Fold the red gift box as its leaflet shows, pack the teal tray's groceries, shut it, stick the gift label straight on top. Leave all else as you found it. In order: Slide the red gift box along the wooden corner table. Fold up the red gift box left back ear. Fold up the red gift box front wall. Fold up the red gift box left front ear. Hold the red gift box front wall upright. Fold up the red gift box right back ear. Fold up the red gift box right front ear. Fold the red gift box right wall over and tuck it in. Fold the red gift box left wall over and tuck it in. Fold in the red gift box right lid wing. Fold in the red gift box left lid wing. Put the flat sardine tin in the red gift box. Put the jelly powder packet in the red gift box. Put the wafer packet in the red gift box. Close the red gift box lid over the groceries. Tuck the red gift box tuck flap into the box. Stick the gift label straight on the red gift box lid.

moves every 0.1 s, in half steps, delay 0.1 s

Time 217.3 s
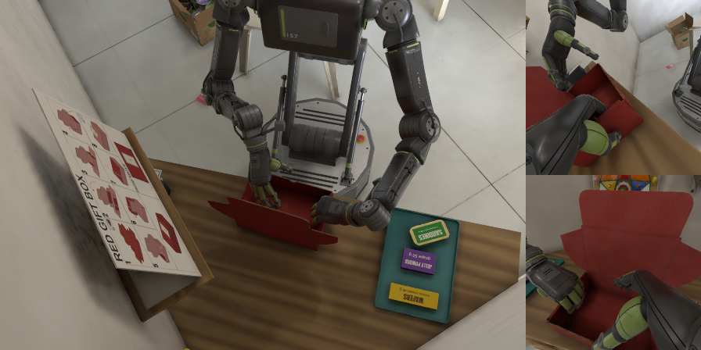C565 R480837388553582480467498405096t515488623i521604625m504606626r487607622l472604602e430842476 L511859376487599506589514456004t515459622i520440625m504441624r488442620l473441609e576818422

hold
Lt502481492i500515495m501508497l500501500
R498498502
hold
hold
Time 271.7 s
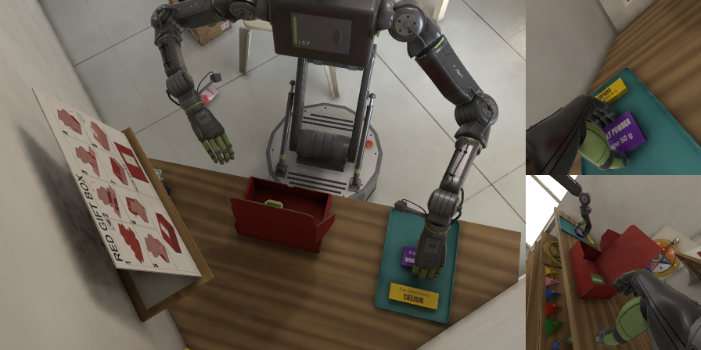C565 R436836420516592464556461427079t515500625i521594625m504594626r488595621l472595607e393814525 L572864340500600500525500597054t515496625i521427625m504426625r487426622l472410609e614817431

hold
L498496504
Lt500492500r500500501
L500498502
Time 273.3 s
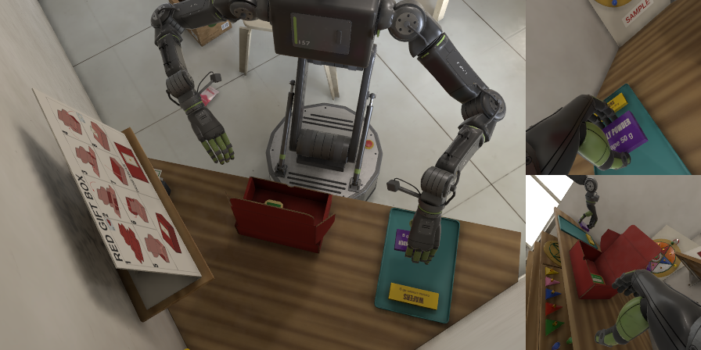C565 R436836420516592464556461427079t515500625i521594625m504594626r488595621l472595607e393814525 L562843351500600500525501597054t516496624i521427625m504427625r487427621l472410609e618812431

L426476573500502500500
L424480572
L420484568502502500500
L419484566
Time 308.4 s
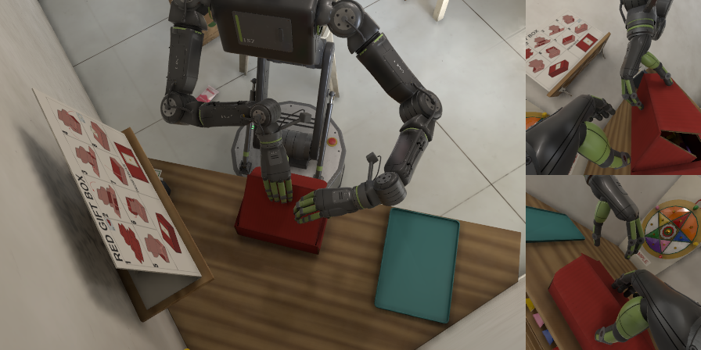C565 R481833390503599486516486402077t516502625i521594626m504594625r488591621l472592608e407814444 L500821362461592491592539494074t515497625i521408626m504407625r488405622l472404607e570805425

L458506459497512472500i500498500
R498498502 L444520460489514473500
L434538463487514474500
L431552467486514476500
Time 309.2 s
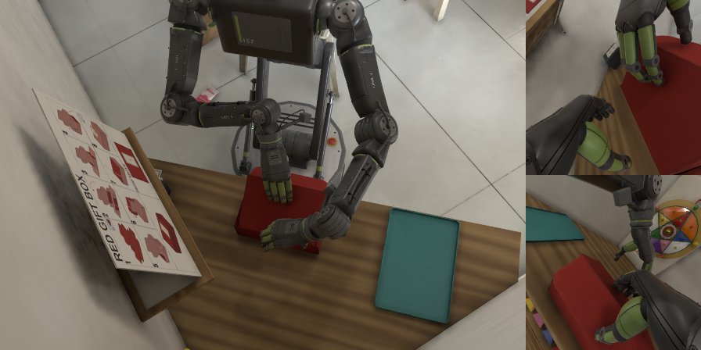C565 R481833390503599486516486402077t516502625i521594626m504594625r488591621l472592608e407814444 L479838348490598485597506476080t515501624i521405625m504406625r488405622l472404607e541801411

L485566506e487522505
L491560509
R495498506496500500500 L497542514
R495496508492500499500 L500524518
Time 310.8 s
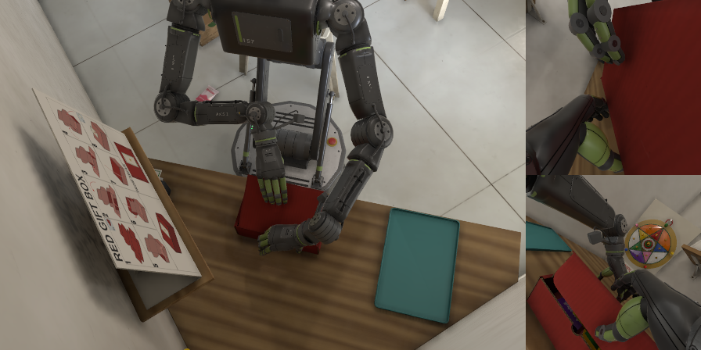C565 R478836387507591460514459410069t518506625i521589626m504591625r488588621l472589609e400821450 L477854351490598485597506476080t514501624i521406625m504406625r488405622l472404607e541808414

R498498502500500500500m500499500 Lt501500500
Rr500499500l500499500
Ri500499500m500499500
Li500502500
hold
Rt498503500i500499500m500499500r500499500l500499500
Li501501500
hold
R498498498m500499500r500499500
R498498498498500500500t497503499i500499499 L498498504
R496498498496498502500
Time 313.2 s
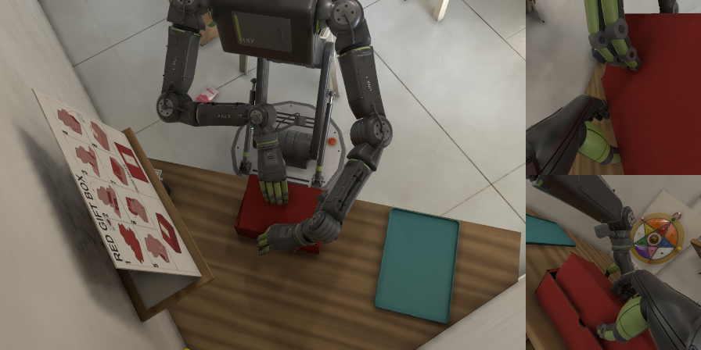C565 R479840388505596472515471405060t517509625i521584625m504584625r488580621l473582609e404820449 L477854351490598485597506476062t515488625i520412626m504410625r488405622l472404607e541808414

R510510515532498505500t499500500i500501500m500502500r500502500l500502500e522480482 Lt500507500i501497500
R510516519530498505500t500498500i500501500m500502500r500502500l500502500 Lt500506499m500498500
R508520519530498505500t500498500i501500500m500502500r500502500l500502500 Li500498499
R505524513528500505500 Lt500506499i500496499m500498500
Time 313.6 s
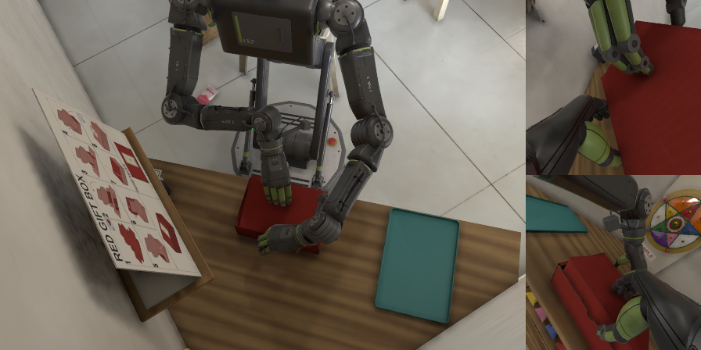C565 R481843391501600493516493401066t516507625i520588625m504589625r488584621l473586609e408817446 L477855351490598485597506476072t515496625i521409626m504407625r488405622l472404607e542808414

R502524504524500503500e515484488
R500516500516500502500 Li501496500
Rm501499501
Ri500501501 L498498502
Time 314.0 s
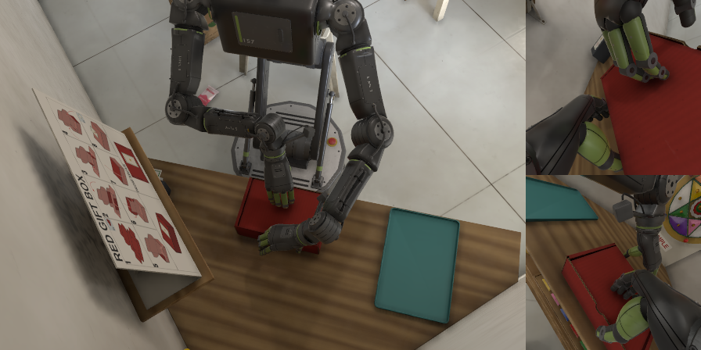C565 R482846392499600507516507401067t516506625i521587625m504590624r488586621l473587609e411815444 L477855351490598485597506476080t515500624i521405625m504406625r488405622l472404607e542808414

L498498502500500498500i501500500
hold
Ri500502500
R498506504t500493500i500510500m501506501r500510500l500510497 L500496502t500504500i501496500m500496500r500496500l500497499
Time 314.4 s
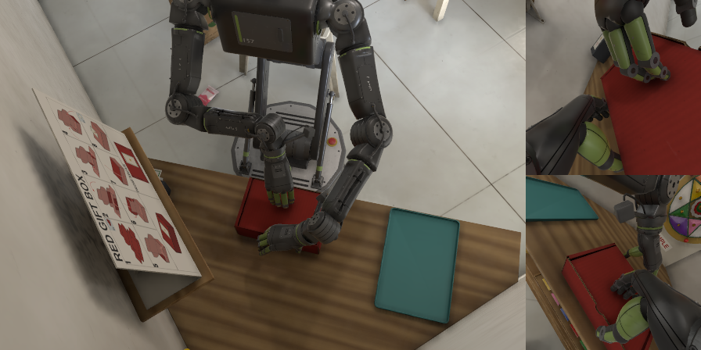C565 R482846392499600507516507401067t516506625i521587626m504590625r488586621l473587609e410815444 L477855351491598485597505476080t515501624i521405625m504406625r488405622l472404607e541808414

R498484504t499491500i499514499m501510501r500512500l500512496e493474487 L496478496
R493460505502500500500t499493500r500509500l500507498e486458480 L495460489i501496500
R475442505490498499500t499491499i500510498m500511499r500509500l500507497 L499452492500498500500i500499500
R455440511480498496500i500504500m499505499 L506452503502496500500i499501500
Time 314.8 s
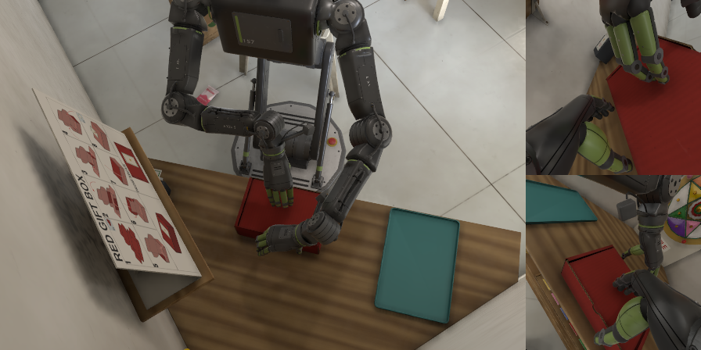C565 R480840392499600505516505401089t515496625i521601625m505600626r488598622l472598606e407809442 L477848349491598485597506476088t515504624i522400625m504402625r488401622l473403606e540805412

R436450513471498493500i500501500m499502499 L523446512504490498500
R426464514465496492500i500498501 L540442518508482497500
R422478516462496494500 L554450524513476495500
R424486514464496494500e410514557 L561462529517472496500t500494500i500506500m500506500r500505500l500506502
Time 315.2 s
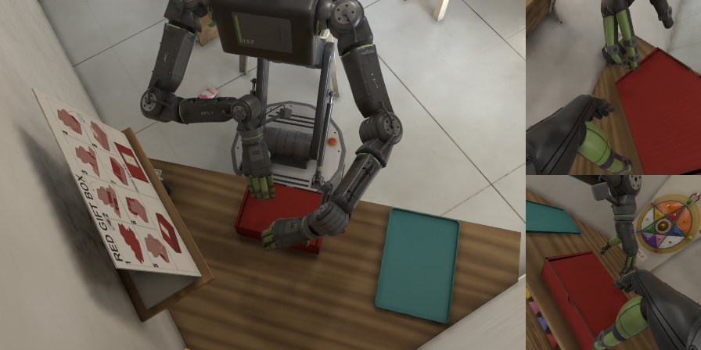C565 R465831394504598480518479404095t515491624i521601626m504602625r488603622l472602604e388812449 L485837352494599490599504488088t515505624i521401625m504402625r488401622l473403606e550802414

R424494514465496492500e408514569 L565472533517472496500t500488500i500512500m500512500r500511500l500511503
R428496513467498492500 L561480535515474495500t500488500i500512500m500512500r500511500l500512503
R453498511478498496500 L538490524510484497500t500488500i500512500m500512500r500511500l499511500
L511494509t500489500i500512500m500512500r500511500
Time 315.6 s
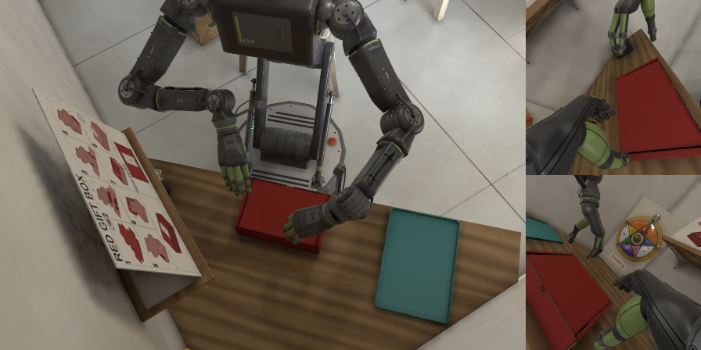C565 R452830395509591459519458411096t515491624i521602625m504602625r488603622l472602604e372815463 L497833359498600499600502507062t515492624i521415625m504415625r488413622l473418611e562801419

Lt500489500i500512500m500512500r500511500
Lt500490500i500512500m500512500r500512500l500507499
Lt500491500i500505500m500505500r500505500l500505500
Lt500497500i500504500m500504500r500506500l500505500
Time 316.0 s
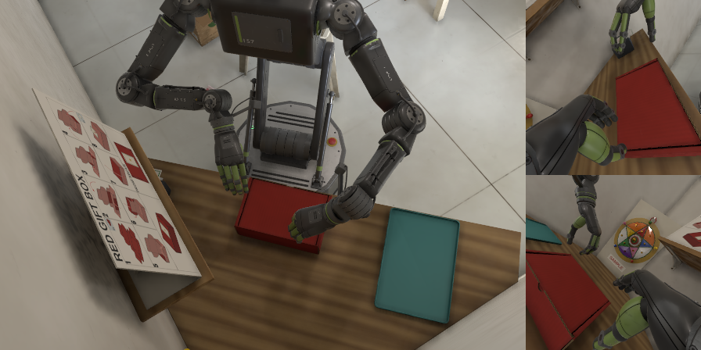C565 R451830395509591458519458411096t515491624i521602625m504602625r488603622l472602604e372815463 L497833358498600500600502507035t515479624i521429625m504429625r488426622l473426609e562801418

L499496506t500497500l500502500
R498496504 Lt500497499i500503499
Lt501488497i500508498m500504499
Lt500496500i500503500m500501500
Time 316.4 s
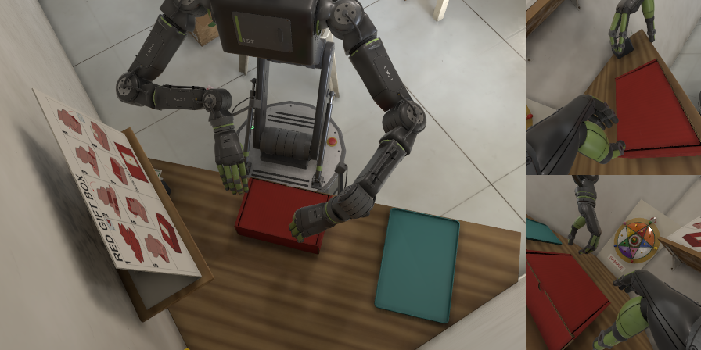C565 R451830395509591458519457411096t515491624i521602625m504602625r488603622l472602604e372815463 L497833359498600500600502507027t515474624i521433625m504431625r488430622l473428609e562801418

Lt501491498i500504499m500503499
Lt500506501i500495501m500498500
Li500496501 B496497500
Lm500498501 B486491500
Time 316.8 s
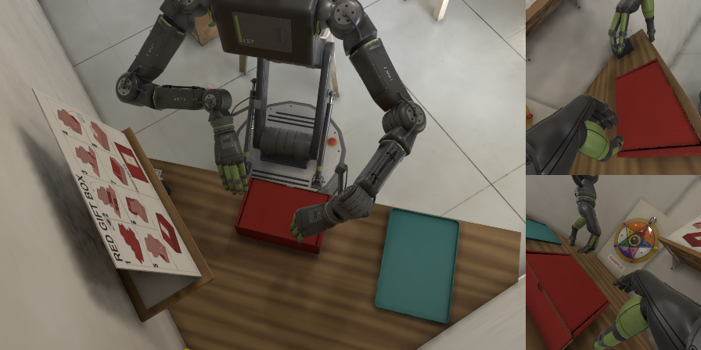C565 R451830395509591459519458411096t515491624i521602625m504602625r488603622l472602604e371815464 L497834359498600500600502506026t516473623i521432625m504431625r488430622l473428609e562801419

B474482500
B466477500
Lt500500501 B468479500
B478486500
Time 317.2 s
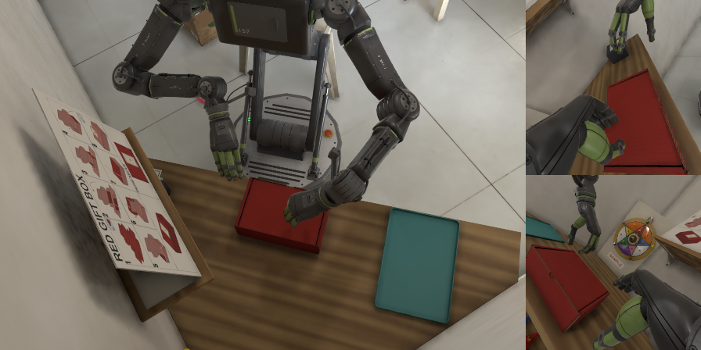C565 R445830412509590458519457412096t515491624i521602625m504602625r488603622l472602604e366815479 L491832375498600499600502506030t515476624i521431626m504431625r488430622l473428609e557801434

R505504488
hold
hold
hold
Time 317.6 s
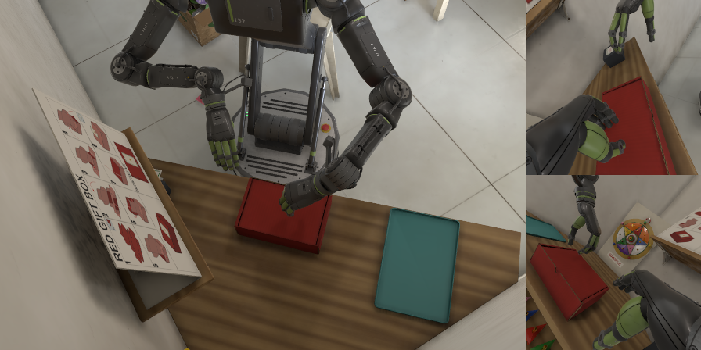C565 R446831411509591459519458411096t515491624i521602625m504602625r488603622l472602604e366815480 L492834375498600501600502507030t515476625i521431626m504431625r488430622l473428609e556801435

hold
hold
hold
hold
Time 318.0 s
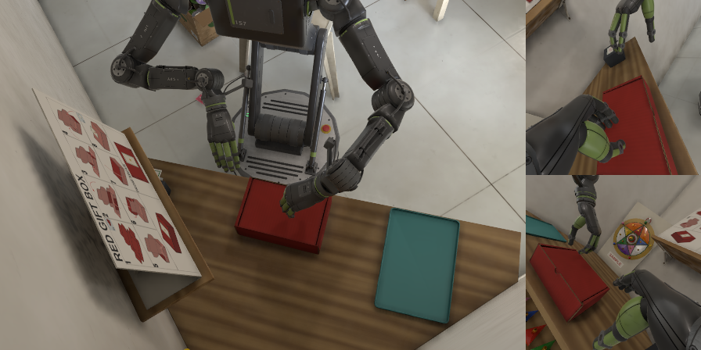C565 R445830413509590458519457412096t515491624i521602625m504602625r488603622l472602604e366815481 L491833376498600500600502506030t515476625i521431626m504431625r488430622l473428609e556801436

hold
hold
hold
Rt500499500i501501500r500496500l500499500
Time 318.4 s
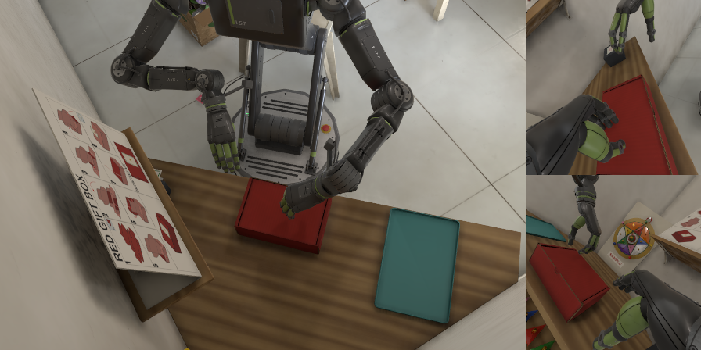C565 R445830412509591459519458411096t515491624i521602625m504602625r488603622l472602604e366815480 L491833375498600500600502507030t515476625i521431626m504431625r488430622l473428609e556801436

Rt500498499i502502499m501502500r500473497l501485505
Rt500497499i502503499m502503500r501443475l504455500
Rm502504500r502446454l507440476
Ri501505499r501467452l505454454
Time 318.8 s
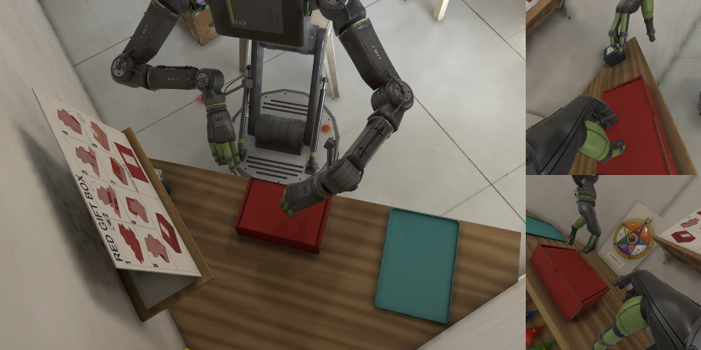C565 R445830412509591458519457411096t515489623i523602625m505605625r489548599l476557603e366815480 L491833376498600500600502507030t515476625i521431626m504431625r488430622l473428609e556801436

Rr501491471l502482459
Rr501499491l500500480
Rr500500498l500500495
Rr500501496l501500496
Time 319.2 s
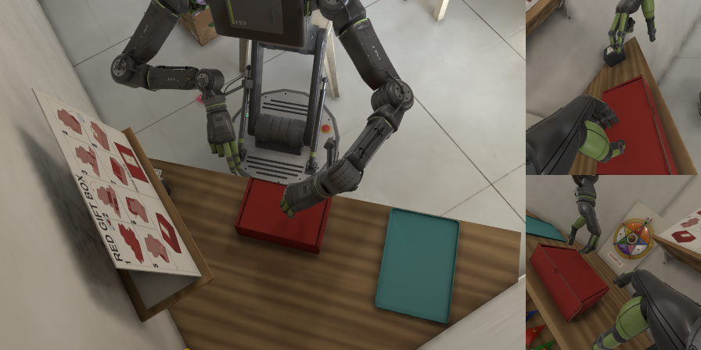C565 R445830412509591458519458411096t515488623i523606624m506606625r490540570l479539563e366815480 L491833376498600500600502507030t515476625i521431626m504431625r488430622l473428609e556801436

hold
Rr500500498l501500498
Rr500500499l500500499
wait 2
R457500510494506499500t500507501i500492501m500494500
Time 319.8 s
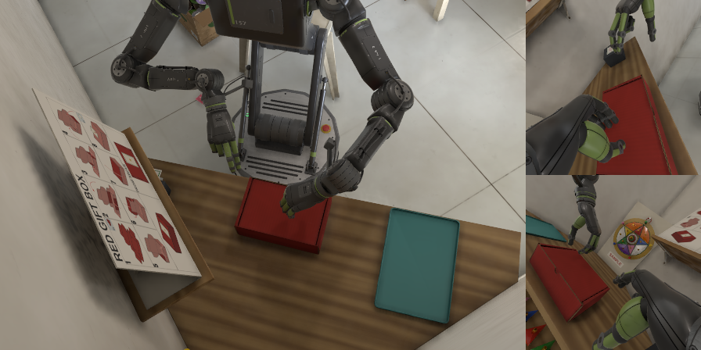C565 R445830412509591458519458411096t515488623i523606624m506606625r490540566l479539559e366815480 L491833376498600500600502507030t515476625i521431626m504431625r488430622l473428609e556801436

R414500515490512499500t500510501i500491501m500488500
R397502519488514499500i500492501
R397502519488514499500t500506500i501494500m500491500e439484580
R400502518488514499500t500506500i501494500m500495500e443476581
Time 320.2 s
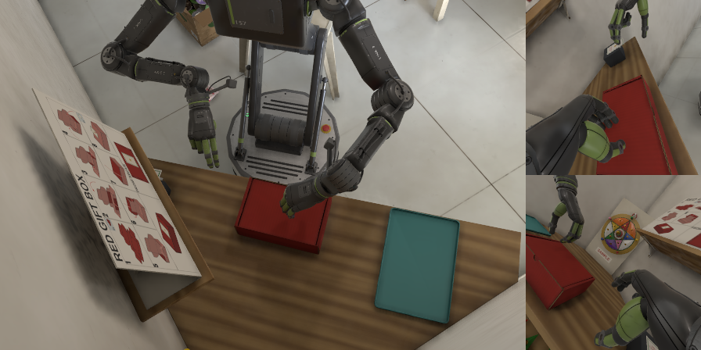C565 R425831415505587451510450414082t515498624i523596625m506594625r490540566l479539559e353813496 L491833376498600500600502506030t515476625i521431626m504431625r488430622l473428609e556801436

R400502516488514501500t500507500i500495500m500495500
R402502516490514501500t500507500i500494500m500495500
R402502516490514499500t500506500i500494500m501495500
R402502516488514499500t500506500i500494500m501495500
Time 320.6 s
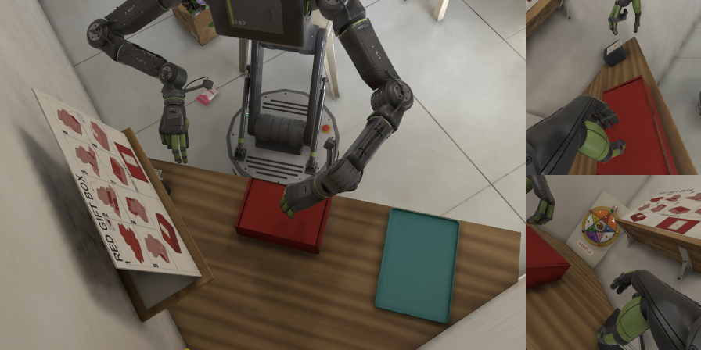C565 R403831418500582443501443418067t515506624i524588625m506588625r490540566l479539559e343808515 L491833376498600500600502507030t515476625i521431626m504431625r488430622l473428609e556801436

R400504516488516499500t500506500i500494500m500495500e474462572
R400504514488516501500t500505500i500494500m500495500
R408502512490514501500t500505500i500495500m500495500
R445500510494508499500i500498500m500498500
